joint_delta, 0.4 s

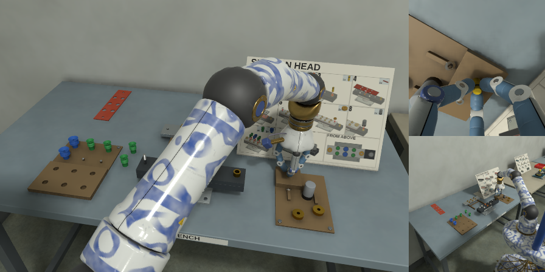R joints 39 52 -1 63 0 64 -30, 521 -382 895, 0 -1 -100, 99 -17 0, 9, tips 0 -12 147, 12 6 147, -11 7 147. Torso joints 515. Base. Camera -140 -131 1494, 81 -1 -59, -1 -100 1

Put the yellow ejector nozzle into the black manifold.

R500483500491500525500491t500510494i486493492m513493492 B500500500
